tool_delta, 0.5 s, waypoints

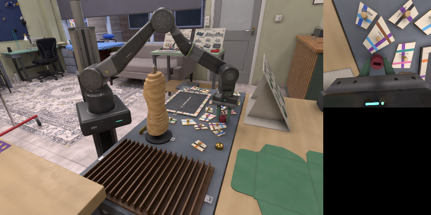R 284 450 791, -1 100 0, -84 -1 55, 36. Base. Camera 464, -2 43 90, 100 5 0

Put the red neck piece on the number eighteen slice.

R587565333499500546490 B500500500
